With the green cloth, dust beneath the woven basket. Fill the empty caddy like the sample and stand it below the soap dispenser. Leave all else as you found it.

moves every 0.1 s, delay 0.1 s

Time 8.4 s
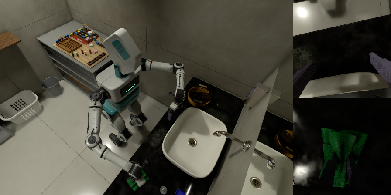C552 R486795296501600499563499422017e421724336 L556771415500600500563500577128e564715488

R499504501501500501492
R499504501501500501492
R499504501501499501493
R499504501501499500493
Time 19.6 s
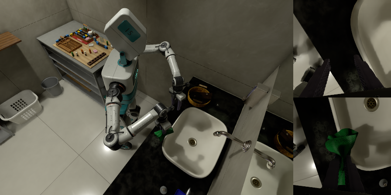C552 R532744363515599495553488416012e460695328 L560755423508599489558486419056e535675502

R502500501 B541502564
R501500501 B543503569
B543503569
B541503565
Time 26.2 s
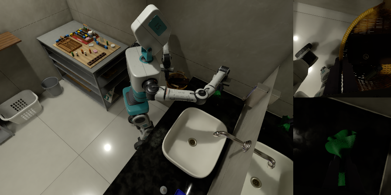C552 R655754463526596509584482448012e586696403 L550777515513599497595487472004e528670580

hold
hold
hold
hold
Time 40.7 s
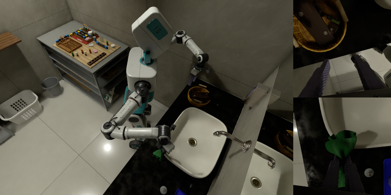C552 R524745330506600500565496424012e448695344 L595743477493600501428496431058e568677544

R456502460 L501491524502537499500
R457503461500501503500 L500492523502534499500
R458507461500501503500e492502507 L500494517502525499500
R459514461 L501496510501516499500
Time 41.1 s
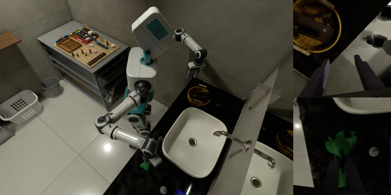C552 R504746312503600500564498423012e439694351 L595739488498600507402499480058e566677551

R465527466500500502500 L501498504501508500500
R471539473
R481549481499501502500e498513501
R490555490e500518500 Le500500500
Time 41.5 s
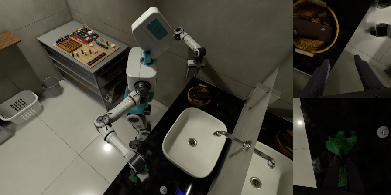C552 R488757297501600501564500423012e437696352 L595737491500600509400500495058e565676553

R497557496e501518500
R500556499e504517497
R501547500e504513497
R501536501e504513497
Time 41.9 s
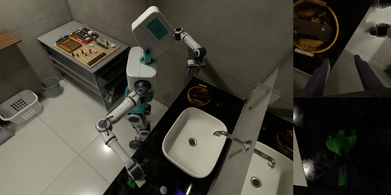C552 R485782295500600500564500423012e438704352 L595737491500600509400500495058e566676553

R501524501e503509499
R500516500500500500500e502505499
R500509500e501503500
hold
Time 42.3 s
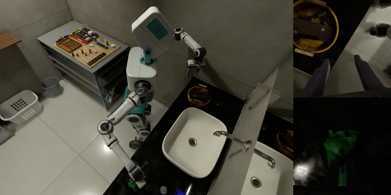C552 R486794295500600500564500423012e439708351 L595737491500600509400500495058e565676553

hold
hold
R500504500500500500518
R499504500500500500538
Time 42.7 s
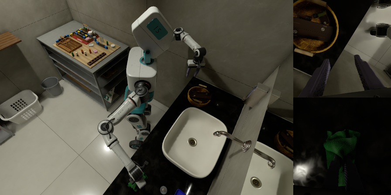C552 R486794295500600500564500423012e439708351 L595738491500600509400500495058e566676553

hold
R500505501501501501540
R500505501501501501540
R500503500500500500540
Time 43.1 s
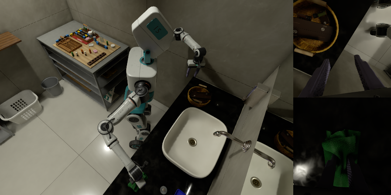C552 R485795295500600500564500423034e440709351 L595738491499600509400500495058e566676553

R499503500500500500534
hold
R500503499
hold
hold
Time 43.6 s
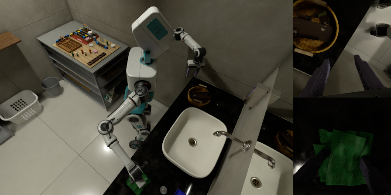C552 R486795295501600499564499423085e439709351 L595738491500600509400500495058e566676553

R499502500
R499496500
R500488501501500501503
R501474501
R502461501500500500514e496487502
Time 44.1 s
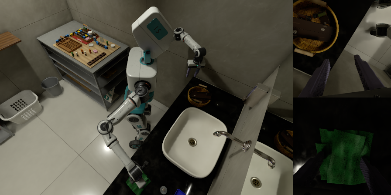C552 R485793295500600500564500423085e439707351 L595738490499600509400500495058e566676553

R503453503e496486502
R506450505501500500521e498486501
R507452507e499487500
R508458507500500500505e500488499
